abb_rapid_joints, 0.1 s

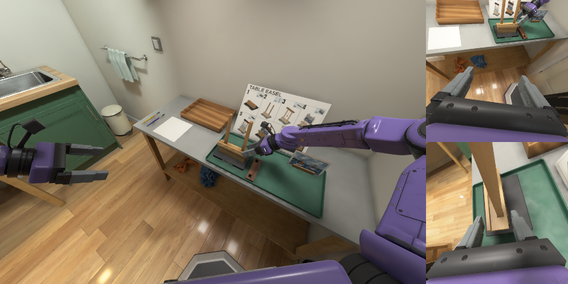R joints 132 44 15 99 23 -34 103, 561 -226 92, 32 65 -69, 77 -60 -21, 57. L joints 152 109 54 127 91 92 -60, 408 296 287, 36 -67 -65, -87 -49 1, 94. Torso joints 695. Camera 130 -8 631, 68 -7 -73, -11 -99 0
T_ROB_R: MoveAbsJ [131.7,43.6,14.7,99.5,23.2,-33.8,103.3], vmax, fine, tool0;
T_ROB_R: g_MoveTo 57.2;
T_ROB_L: MoveAbsJ [151.7,108.6,53.8,126.7,91.3,92.4,-59.5], vmax, fine, tool0;
T_ROB_L: g_MoveTo 94.0;
Set_torso [694.7];

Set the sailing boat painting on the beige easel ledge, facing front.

T_ROB_R: MoveAbsJ [142.2,45.9,4.9,101.2,21.1,-41.5,106.5], vmax, fine, tool0;
